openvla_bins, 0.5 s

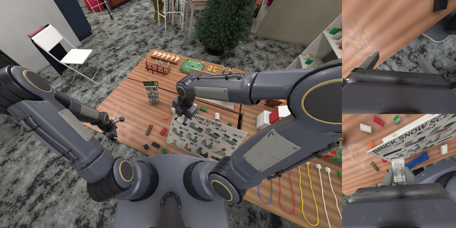R 61 19 599, 0 53 85, 73 58 -36, 30. L -360 140 763, 0 53 85, 39 78 -48, 110. Base. Head 0 58. Camera 834, 0 -53 -85

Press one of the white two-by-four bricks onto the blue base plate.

128 128 128 128 128 128 2 128 128 128 128 128 128 255 120 141 109 128 128
